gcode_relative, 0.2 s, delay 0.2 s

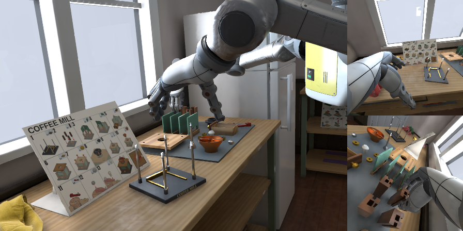R 591 -668 111, 0 0 -100, 49 87 0, 39, tips 14 23 134, 26 78 136, 6 78 135, -11 44 71. L 582 417 342, -9 -51 -86, -94 33 -10, 104, tips 9 10 133, 25 -112 135, 6 -113 135, -11 -113 131. Base. Camera 612 1021 473, 1 -97 -23, -100 1 -8

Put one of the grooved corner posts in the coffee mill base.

T1 G91 G1 X0.5 Y0.1 Z-0.3 A0.0 B0.0 C0.0 S29.0
T1 M100 (thumb) 1.0 3.6 0.0
T1 M100 (index) 0.0 -3.9 0.0
T1 M100 (middle) 0.0 -3.9 0.0
T2 G91 G1 X0.3 Y0.0 Z-0.1
